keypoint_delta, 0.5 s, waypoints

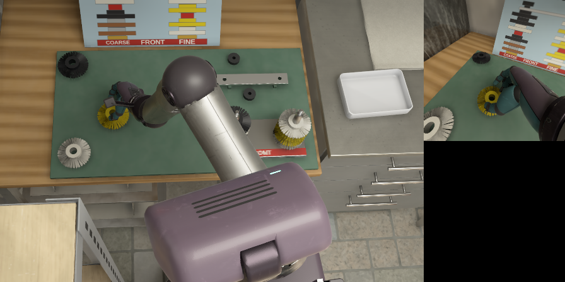R -176 1337 662, -49 87 -6, -11 1 99, 33, tips 16 14 124, 15 80 126, 6 43 74, -10 40 66, -21 39 60. Base. Camera 1411, 7 92 39, 100 -8 0

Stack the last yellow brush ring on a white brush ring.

R502539500499500505499499496t500500500i500501500m500501499r500500499l500500500 B500500500
